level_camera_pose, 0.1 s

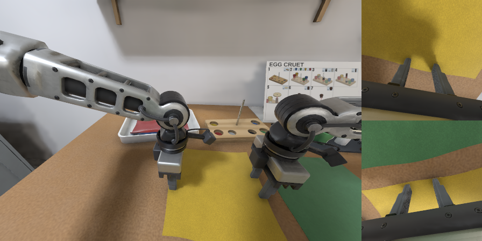R 210 311 186, 0 100 0, -9 0 -100, 44. L -18 312 208, 0 100 0, -10 0 -100, 44. Base. Head -7 31. Camera 326, 0 52 85, 100 0 0
R552578297500600500491500400044 L495578302500600500490500400044 B500500500 E500500

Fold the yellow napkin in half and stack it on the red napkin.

L495579302500600500490500401044
